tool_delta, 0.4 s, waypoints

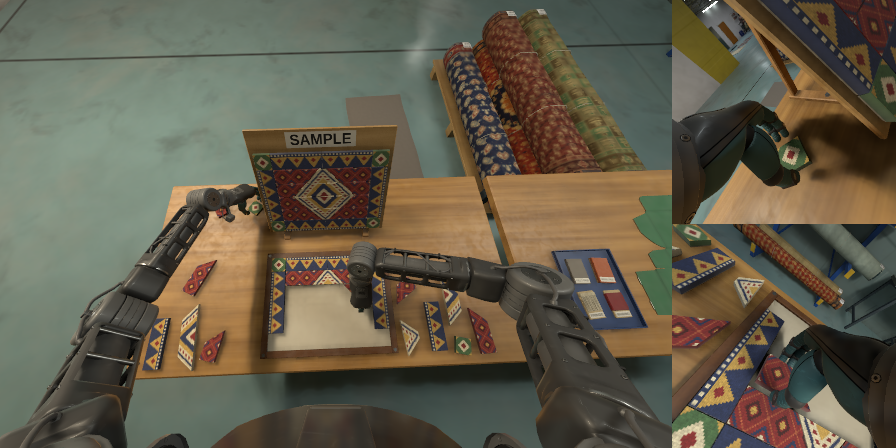R 86 784 63, -1 98 21, 4 21 -98, 45, tips 15 17 124, 24 76 125, 6 77 125, -10 43 56. L -324 795 389, 0 100 0, -56 0 -83, 55, tips 15 -11 124, 24 -81 125, 7 -82 126, -10 -40 66. Base. Head 0 69. Camera 1629, 0 93 36, 100 0 0

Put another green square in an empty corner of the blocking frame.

R501502512499500500485t501514498i499493499m500493499r500500500 L501499515499501500501t500500500i500500500m500500500r500500499 B500500500
